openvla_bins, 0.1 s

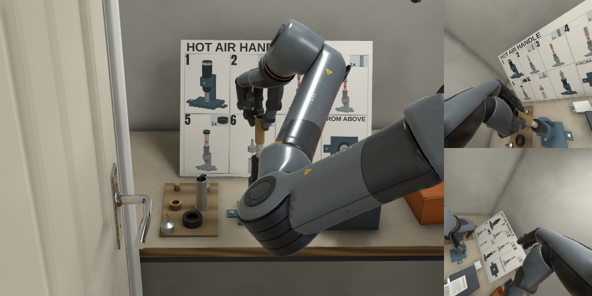R 295 -284 1296, 1 85 52, -55 -43 72, 96, tips 17 -13 122, 29 106 123, 6 107 125, -18 107 121. L 74 -54 1407, -2 86 51, 53 45 -72, 10, tips 17 -33 123, 25 -60 124, 6 -59 125, -14 -43 56. Camera 909, -1 -85 -52

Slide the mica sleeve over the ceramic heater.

128 128 128 128 128 128 255 128 128 128 128 128 128 128 128 128 128 128 128 128 129 129 128 128 128 0 128 128 128 128 128 128 128 128 128 128 128 128
